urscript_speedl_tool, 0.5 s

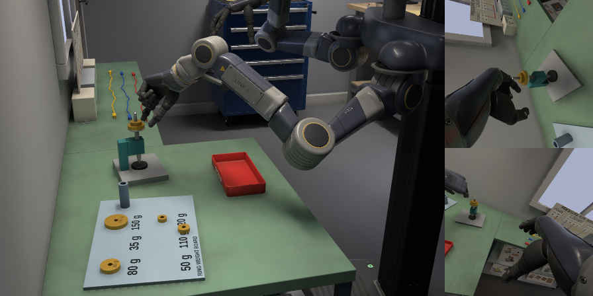R 31 269 1484, -19 95 -24, -98 -21 -6, 96, tips 15 -12 123, 21 106 124, 4 106 125, -13 107 122, -28 104 102. L -182 408 1143, -53 79 -31, 48 -2 -88, 23, tips 15 -21 124, 15 -73 125, 6 -44 74, -10 -40 66, -22 -39 59. Base. Camera 583, 0 39 92, 100 0 0

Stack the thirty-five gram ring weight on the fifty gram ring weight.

speedl(in_tool([0.001, 0.000, 0.000, 0.00, 0.00, 0.00]), a=5) # right
rq_move(0) # right
set_thumb([0.000, 0.000, 0.000]) # right
set_index([0.000, 0.000, 0.000]) # right
set_middle([0.000, 0.000, 0.000]) # right
set_ring([0.000, 0.000, 0.000]) # right
set_little([0.000, 0.000, 0.000]) # right
speedl(in_tool([-0.009, 0.212, 0.115, -0.24, 0.02, -0.35]), a=5) # left
rq_move(192) # left
set_thumb([0.000, 0.002, 0.001]) # left
set_index([0.000, -0.004, 0.000]) # left
set_middle([0.000, 0.000, 0.000]) # left
set_ring([0.000, 0.000, 0.002]) # left
set_little([0.000, 0.000, 0.000]) # left
set_base([0.000, 0.000, 0.000])
